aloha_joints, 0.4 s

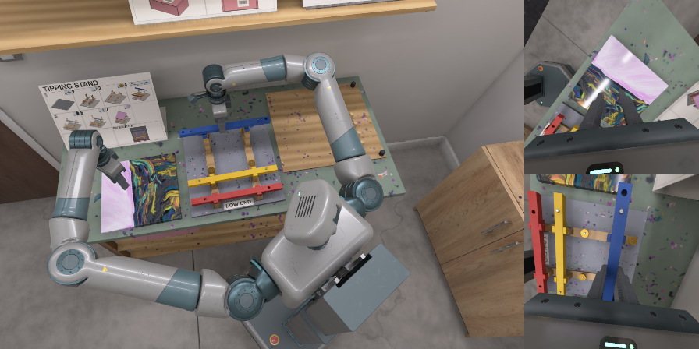R joints 113 23 -101 88 -69 89 1, 633 -88 178, -1 0 -100, 89 -46 -1, 23. L joints 114 45 -104 84 106 -95 -32, 659 337 184, 0 0 -100, 94 34 0, 36. Torso joints 606. Base. Camera -43 283 1228, 35 -30 -89, -63 -77 1
[1.990, 0.780, -1.812, 1.471, 1.856, -1.658, -0.561, 0.28, 1.965, 0.399, -1.756, 1.533, -1.205, 1.556, 0.010, 0.18, 0.606, 0.000, 0.000, 0.000]

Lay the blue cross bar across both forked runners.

[1.990, 0.780, -1.812, 1.470, 1.856, -1.658, -0.562, 0.28, 1.958, 0.396, -1.758, 1.531, -1.211, 1.551, 0.010, 0.00, 0.606, 0.000, 0.000, 0.000]
